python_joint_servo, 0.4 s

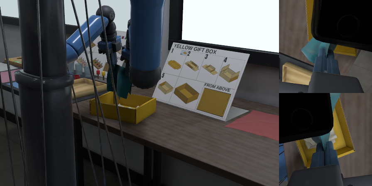R joints -47 7 110 7 -94 -49, 376 143 191, 17 37 -91, 97 9 22, 6. L joints 0 -14 137 -3 -111 -87, 365 229 208, 22 6 -97, -97 -8 -23, 3. Torso joints 757. Base. Camera -687 -894 553, 70 65 -29, 68 -73 1
right.servo_j([-0.824, 0.114, 1.927, 0.121, -1.640, -0.849])
right.gripper.move(0.006)
left.servo_j([0.004, -0.241, 2.399, -0.061, -1.932, -1.514])
left.gripper.move(0.003)
torso.move(0.757)
base.move(0.000, 0.000, 0.000)

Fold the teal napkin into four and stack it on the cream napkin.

right.servo_j([-0.768, 0.015, 1.957, 0.245, -1.433, -0.778])
left.servo_j([-0.162, -0.189, 2.369, -0.283, -1.992, -1.583])
left.gripper.move(0.004)
